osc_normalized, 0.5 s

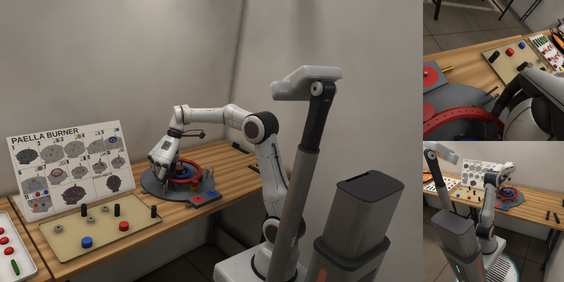R 564 181 44, 8 -7 -99, -48 87 -10, 3, tips 24 49 155, 26 81 157, 9 65 88, -14 62 78, -32 60 71. Base. Camera -480 796 760, 72 -57 -39, -58 -81 12

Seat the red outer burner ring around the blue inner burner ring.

[0.005, -0.002, -0.024, -0.151, -0.091, -0.008, 1.00, -0.009, -0.056, 0.029, -0.012, 0.050, 0.032, 0.000, 0.000, 0.007, 0.001, 0.000, 0.007, 0.000, 0.000, 0.000, 0.000, 0.000, 0.000]
